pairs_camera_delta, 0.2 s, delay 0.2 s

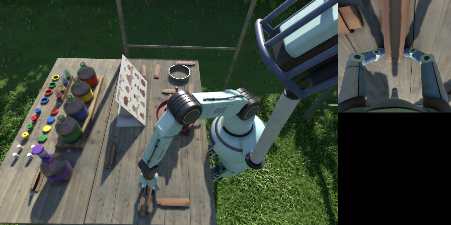R -108 395 1145, -6 60 80, -78 -52 34, 99, tips 0 -32 146, 24 15 148, -98 57 127. Base. Camera 1165, 3 -61 -79

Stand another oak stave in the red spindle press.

position x=+0 y=-1 z=-2 rotation rx=-0.8 ry=+0.0 rz=-0.1 grip=-16 thumb thumb_x=+0 thumb_y=+7 thumb_z=-2 index index_x=-3 index_y=-3 index_z=-1 middle middle_x=+0 middle_y=+0 middle_z=+0 | base forward=+0 left=+0 turn_left=+0.0
